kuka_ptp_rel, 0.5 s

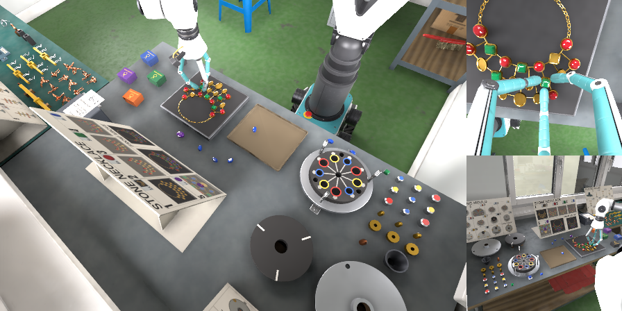R joints 103 84 -90 114 -90 91 -31, 451 -381 35, 0 0 -100, -50 -87 0, 17, tips 0 -12 199, 16 9 200, -12 7 199. Torso joints 188. Base. Camera 898 60 668, -37 -29 -88, -51 86 -7

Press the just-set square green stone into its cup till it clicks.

PTP_REL {A1 0.77, A2 -0.01, A3 1.00, A4 -0.31, A5 0.78, A6 1.59, A7 -0.29}
GRIP(18.0)
SET_thumb({thumb_x 0.0, thumb_y -1.3, thumb_z 0.0})
SET_index({index_x -2.9, index_y -1.3, index_z -0.5})
SET_middle({middle_x -0.7, middle_y 1.1, middle_z 0.0})
